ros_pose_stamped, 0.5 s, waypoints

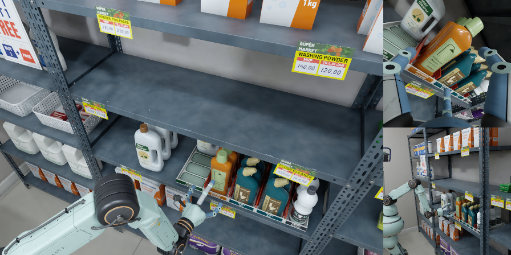R 547 -360 138, 99 -13 0, -13 -93 33, 130, tips 0 -73 146, 63 37 147, -63 36 147. Base. Camera -35 -556 1071, 66 30 -69, 42 -91 0
pose: {position: {x: 0.5469, y: -0.3599, z: 0.1378}, orientation: {x: 0.702, y: 0.072, z: 0.689, w: 0.167}}
gripper: {position: 0.1302}
thumb: {thumb_x: 0.0000, thumb_y: -0.0732, thumb_z: 0.1463}
index: {index_x: 0.0634, index_y: 0.0368, index_z: 0.1469}
middle: {middle_x: -0.0630, middle_y: 0.0365, middle_z: 0.1467}
base: {forward: 0.0000, left: 0.0000, turn_left: 0.000}

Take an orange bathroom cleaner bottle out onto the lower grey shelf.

pose: {position: {x: 0.5525, y: -0.3761, z: 0.1377}, orientation: {x: 0.706, y: -0.041, z: 0.705, w: 0.054}}
gripper: {position: 0.1300}
thumb: {thumb_x: 0.0000, thumb_y: -0.0731, thumb_z: 0.1464}
index: {index_x: 0.0635, index_y: 0.0367, index_z: 0.1469}
middle: {middle_x: -0.0631, middle_y: 0.0360, middle_z: 0.1468}
base: {forward: -0.0001, left: 0.0000, turn_left: 0.000}
